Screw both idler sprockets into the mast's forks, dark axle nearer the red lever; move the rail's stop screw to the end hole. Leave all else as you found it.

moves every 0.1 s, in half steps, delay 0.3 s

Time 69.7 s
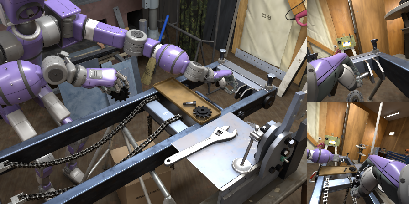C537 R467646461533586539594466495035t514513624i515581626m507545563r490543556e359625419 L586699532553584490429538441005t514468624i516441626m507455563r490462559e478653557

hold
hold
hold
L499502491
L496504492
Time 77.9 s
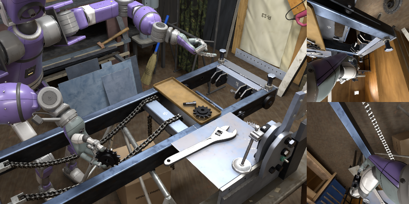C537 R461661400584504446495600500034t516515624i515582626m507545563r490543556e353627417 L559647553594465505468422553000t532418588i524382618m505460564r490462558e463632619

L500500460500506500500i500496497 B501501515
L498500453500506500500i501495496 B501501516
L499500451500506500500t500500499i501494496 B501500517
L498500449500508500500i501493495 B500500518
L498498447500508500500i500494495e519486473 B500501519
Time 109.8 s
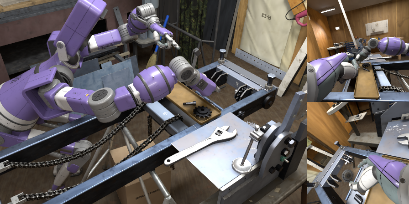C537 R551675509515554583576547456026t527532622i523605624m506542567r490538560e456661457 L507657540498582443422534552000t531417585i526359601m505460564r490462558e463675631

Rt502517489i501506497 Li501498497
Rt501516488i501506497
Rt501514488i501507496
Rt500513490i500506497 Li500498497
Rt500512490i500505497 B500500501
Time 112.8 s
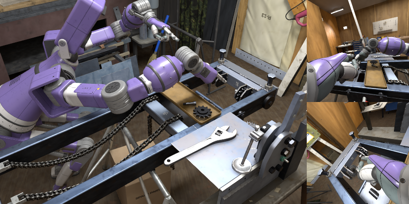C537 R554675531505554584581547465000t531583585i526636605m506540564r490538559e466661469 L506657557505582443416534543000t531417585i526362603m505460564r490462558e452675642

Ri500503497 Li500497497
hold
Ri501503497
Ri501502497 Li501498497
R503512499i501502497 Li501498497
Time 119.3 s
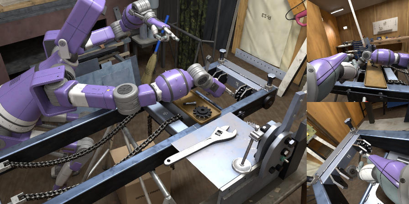C537 R566696536505554584581547465000t531583585i527643597m506540564r490538559e473671479 L506657557505582443416534543000t531417585i526361602m505460564r490462558e452675642

R524524516
R524526516
R524526516 Li500498497
R522524516 Li501498497
R512520508
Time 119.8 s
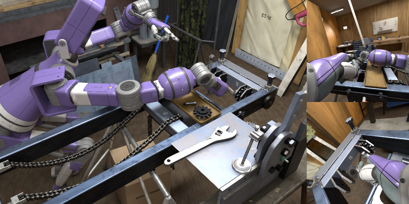C537 R570698539506554584580548464000t531583585i523643597m506540564r490538559e475671485 L506657556505582443416534543000t531417585i526362603m505460564r490462558e452675642

R494514498i503500500
R477496486 Li500497497
R467478479
R465464478
R468460481 Li500498497
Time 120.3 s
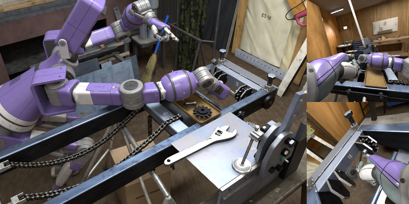C537 R572703540506554584581547464000t531583585i526643597m506540564r490538559e477674491 L506657557505582443416534543000t531417585i526362604m505460564r490462558e452675642

R484466491 Li500498497
R503480503
R517500512 Li500498497
R522516516
R524524516i502500500
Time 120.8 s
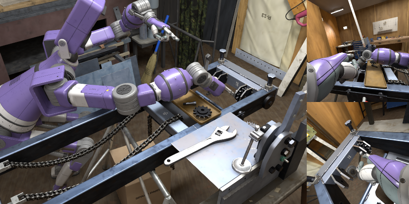C537 R566694536506554584581547464000t531583585i526643597m506540564r490538559e473670478 L506657557505582443416534543000t531417585i526361602m505460564r490462558e452675642

R524526516 Li500498497
R524526516
R522524516 Li501498497
R510520508
R497516497i503500500 Li501498497
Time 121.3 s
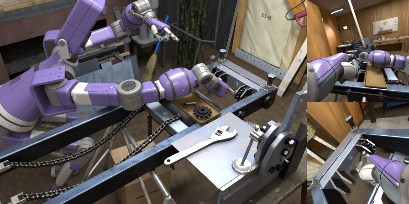C537 R572699539506554584580548464000t531583585i523643597m506540564r490538559e476672487 L506657556505582444416534543000t531417585i526361603m505460564r490462558e452675642

R479498487
R467478479
R463462477 Li500497497
R468458481e483470456
R485464493
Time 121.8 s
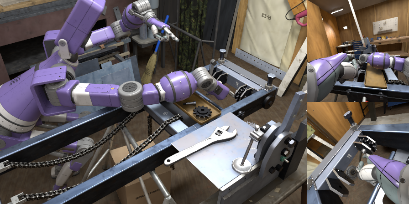C537 R571702539506554584581547464000t531583585i526643597m506540564r490538559e476675488 L506657557505582443416534543000t531417585i526362604m505460564r490462558e452675642

R506474506 Li500498497
R520496515 Li500498497
R525512514
R526522517 Li500498497
R525526519
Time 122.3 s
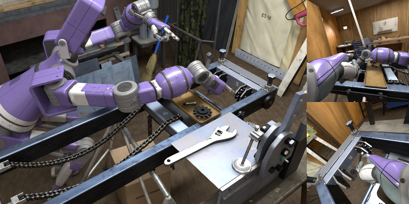C537 R567694537506554584581547464000t531583585i523643597m506540564r490538559e473669480 L506657557505582443416534543000t531417585i526360601m505460564r490462558e452675642

R525526519i505500500
R524524518 Li500498497
R510524509
R490524499
R475506488 Li500498497
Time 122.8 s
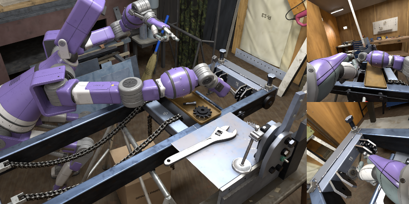C537 R573700540506554584580548463000t531583585i519642597m506540564r490538559e477672491 L506657556505582444416534543000t531417585i526361602m505460564r490462558e452675642

R464482480
R472476482 Li501498497
R487490494
Li501497497
Li500497497
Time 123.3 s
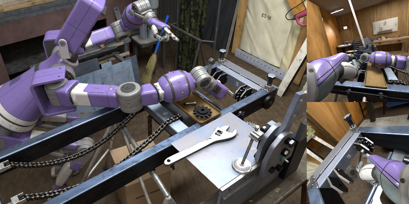C537 R569700538506554584581547464000t531583585i525642597m506540564r490538559e475673484 L506657557505582443416534543000t531417585i526362603m505460564r490462558e452675642

hold
R500498500 Li500498497
R502494501 Li500498497
R507488504
R512482508 Li500498497
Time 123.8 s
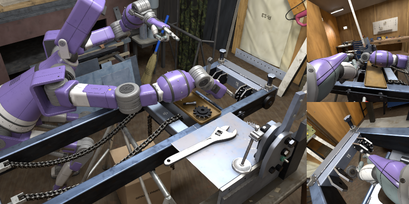C537 R568700538505554584581547465000t531583585i525642597m506540564r490538559e474672482 L506657557505582443416534543000t531417585i526359601m505460564r490462558e452675642

R515484511
R515486511i502500500
R513492511 Li500498497
R511500510i506501500
R513508511
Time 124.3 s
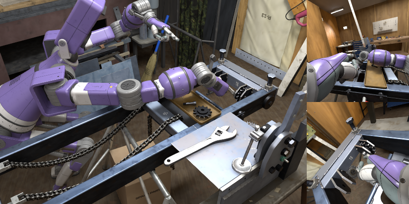C537 R571697539505554584580548464000t531583585i519642597m506540564r490538559e476671486 L506657556505582443416534543000t531417585i526361602m505460564r490462558e452675642

R516514516 Li501498497
R515514518
R515514518
R506516513i507501499 Li500497497
R496522507i509503498
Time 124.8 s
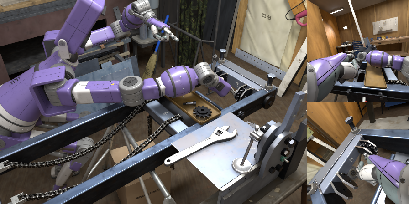C537 R574699540507554584579549462000t531583585i514642597m506540564r490538559e477672493 L506657556505582444416534543000t531417585i526362603m505460564r490462558e452675642

R485520499
R479514493 Li500498497
R475500488 Li500498497
R470482482
R461462477 Li500498497
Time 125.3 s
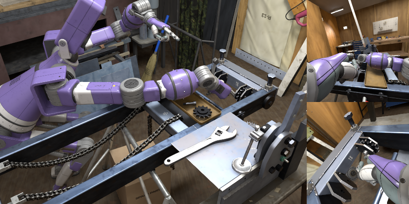C537 R574703541507554584580547463000t531583585i519643597m506540564r490538559e478674493 L506657557505582443416534543000t531417585i526359600m505460564r490462558e452675642

R452450472
R456452473
R465462478 Li500498497
R480480489 Li501498497
hold
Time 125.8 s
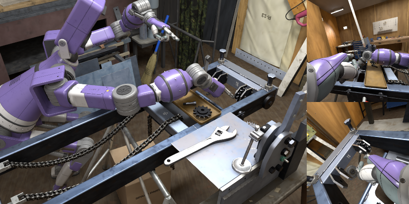C537 R564695535506554584581547464000t531583585i520643597m506540564r490538559e473671478 L506657557505582443416534543000t531417585i526360602m505460564r490462558e452675642

hold
Li500498497
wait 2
R500496500 L500496500i500497497
R498484499e499494502 L498486499e504500487
R498466499e498486506 L496468499e506494477
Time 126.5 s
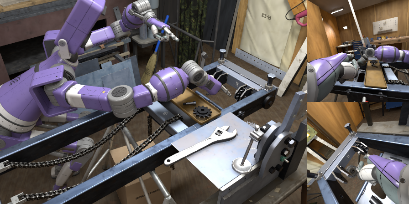C537 R561691533505554584581547465000t531583585i520643597m506540564r490538559e470668472 L506657557505582443416534543000t531417585i526362603m505460564r490462558e452675642

R498450499e498478512 L496452499501500498500i500498497e503482472
R498442499501500498500e499472516 L497444501i500498497e501470471
R500446500e497464516 L498448499e497464476
R500456500e497464516 L498456499i500498497e493464483
R500462500e496464518 L502460501i501498497e492466485
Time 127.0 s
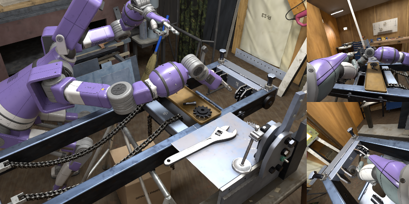C537 R560683533506554584581547465000t531583585i520643597m506540564r490538559e469665473 L505649556505582443417535543000t531417585i526359600m505460564r490462558e453673638

R500460500e496460520 L502458501e493464483
R502458501e495456522 L502458501e494464481
R501466503e497460522 L503466499i500498497e494470481
R504480501499500502500e496468520 L504478501e492480485
R502496501e499486515 L504494499499500502500e498496487
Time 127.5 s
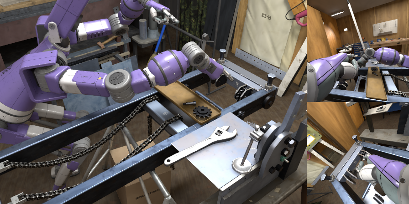C537 R560670533506553584581547465000t531583585i520643597m506540564r490538559e468655478 L505637556505582444417535543000t531417585i526360602m505460564r490462558e452663633

R502502501 Li500498497e501504492
L502502501
R500496500
Li500498497
hold
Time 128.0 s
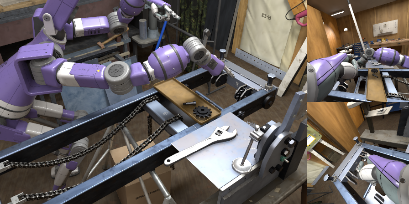C537 R561667533505554584581547465000t531583585i520643597m506540564r490538559e467649482 L506634556504582443416534543000t531417585i526361603m505460564r490462558e450660629

Rt500495509i501495506m500499504
Rt498475528i502489512m499500522r500500501 Li500497497
Rt491436540i503475521m499526552r500501503
Rt488424530i503469521m501559554r500502506
Rt486433511m501558535r500502506 Li501498497
Rt491460497i500487506 Li501498497
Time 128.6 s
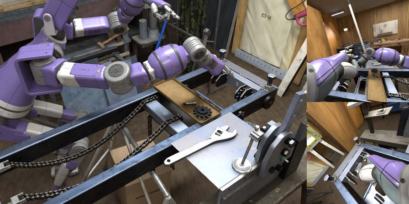C537 R561667533505554584581547465000t531576596i521638603m505538571r490538559e468649482 L506633557504582443416534543000t531417585i526362603m505460564r490462558e450660629

Rt495481496m501519500
Ri500498501 Li500498497
hold
hold
R499498502502500501500 Li500498497
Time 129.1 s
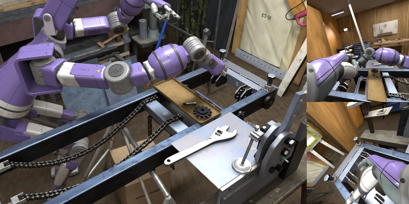C537 R561667533505554584581547465096t516491624i523607624m506600626r490540566e467649482 L506633557504582443416534543000t531417585i526360601m505460564r490462558e450660629

R499494508506502500500
R499488515512502502500
R500480521520504504500 Li500498497
R499474529530506506500e501500498
R497466535537508508500e498496493
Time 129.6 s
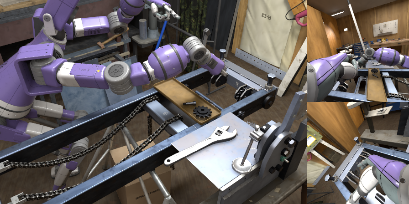C537 R561666534506552585581548465096t515488623i524606624m507606625r490540566e467650481 L506633557504582443416534543000t531417585i526361602m505460564r490462558e450660629

R496458537543508510500e498498493 Li500498497
R495450541548508514500e501500498 Li501498497
R496444539555510518500e499502496
R496436537563512525500e496498492
R496432530568512531500e498502493 Li500497497
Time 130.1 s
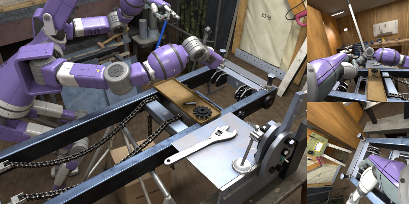C537 R560657542508527596576561477096t515488623i524606624m507606625r490540566e467649481 L506633557504582443416534543000t531417585i526362603m505460564r490462558e450660629

R499426523572512536500e499504496
R501428515577512542500e498504493
R506432506579512547500e498504493 Li500498497
R509436497583510554500e495502490 Li500498497
R515444486587508562500e498504493
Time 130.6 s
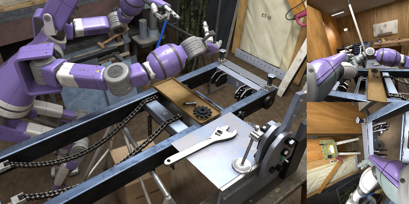C537 R560638551519472594557582512096t515488623i524606624m507607625r490540566e467650480 L506633557504582443416534543000t531417585i526360602m505460564r490462558e450660629

R520456477589506569500e498504493 Li500498497
R526472471588506573500e498502493
R531488464588506577500e495502490
R533506456591508582500e497500489 Li500498497
R531524456587508583500e492498485
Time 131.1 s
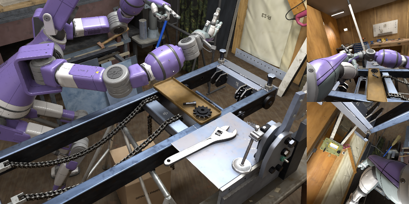C537 R565621548555433551518568571096t515488623i524606624m507607625r490540566e466650478 L506633557504582443416534543000t531417585i526360602m505460564r490462558e450660629

R528542461586506585500e494498487 Li501498497
R521560467587506587500
R512574477585508589500 Li501498497
R503584472582514592500e494494485
R497584444573524591500
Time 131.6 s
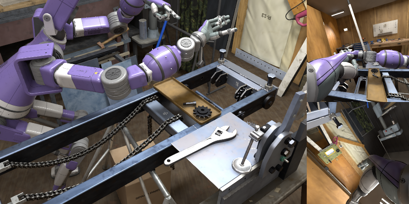C537 R575625535596473502497496600096t515488623i524606624m507607625r490540566e465650475 L506633557504582443416534543000t531417585i526361603m505460564r490462558e450660629

R491582413562536588500 Li500497497
R482570395550544579500e483480469
R468564399540546570500e481478469
R458556402536546564500e477480467 L500500500i500498497
R450550408529544558500e478482470 Li500498497
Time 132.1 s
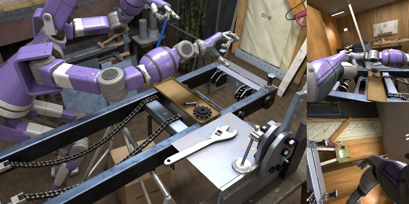C537 R575650521583555493543445572096t515488623i524606624m507607625r490540566e462648470 L506633557504582443416534543000t531417585i526362603m505460564r490462558e450660629

R449538412523540552500e481480475
R448528422517536544500 Li500498497
R449522431515534538500
R450518440512532533500
R455514450510526528500 Li500498497
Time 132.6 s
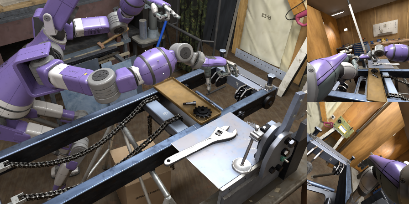C537 R562666496536593492590467529096t515488623i524606624m507607625r490540566e457643461 L506633557504582443416534543000t531417585i526360601m505460564r490462558e450660629

R462510462509520524500e489488488
R468508470506516519500
R477506480505512512500 Li500498497
R487504489503508509500
Li501498497
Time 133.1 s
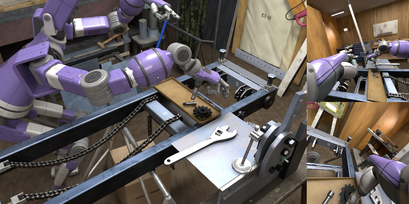C537 R548671481507600498600493501096t515488623i524606624m507607625r490540566e452641456 L506633557504582443416534543000t531417585i526361602m505460564r490462558e450660629

hold
R500500500 Li501498497
hold
Lt500508511i496509508m501498506r500499506
Lt492551538i490541521m501497510
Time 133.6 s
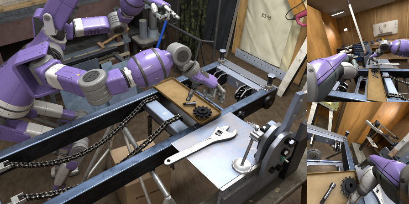C537 R545672478500600500600500495096t515488623i524606624m507607625r490540566e452641455 L506633557504582443416534543000t531417585i526362604m505460564r490462558e450660629

Lt488580539i491530518
Lt487579523i494520509m500498505r500498503
Lt490548503i498502501
Lt495524496i499500500
hold
hold
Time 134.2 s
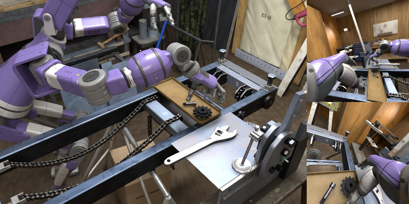C537 R545672478500600500600500495096t515488623i524606624m507607625r490540566e452641455 L506633557504582443416534543047t521488627i516395624m506457574r490461565e450660629

hold
hold
R500504500t500505501i500495501m500494500
R500508500t500510501i500489501m500489500
R498514499t500512501i500488501m500488500
R498516499t500513500i500489500m500488500
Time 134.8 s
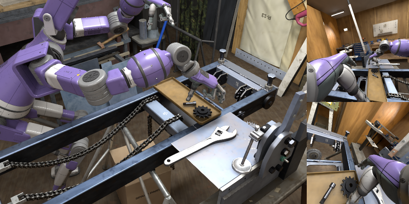C537 R545672478500600500600500495096t515488623i524606624m507607625r490540566e452641455 L506633557504582443416534543071t516512623i515394624m506456574r490460566e450660629

R498520499t500511500i500490500m500488500
R498520499t500505500i500498500m500497500r500500499
R497522497t500503500i500500499m500499500r499500500
R499522497i500501500m500499500r500500501
R498522499t500510500i500495500m500494500r500500499
